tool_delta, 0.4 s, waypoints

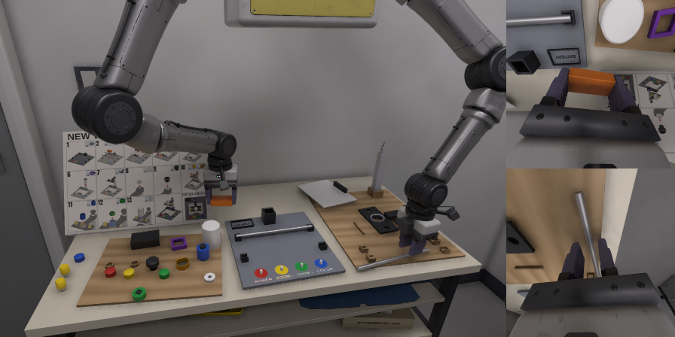R 440 538 692, 0 100 0, 33 0 -95, 26. L -90 464 819, 1 100 1, -100 1 0, 64. Base. Camera 584, 0 41 91, 100 -1 0

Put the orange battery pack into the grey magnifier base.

R500500500500500501500 L484445518500500474492 B500500500
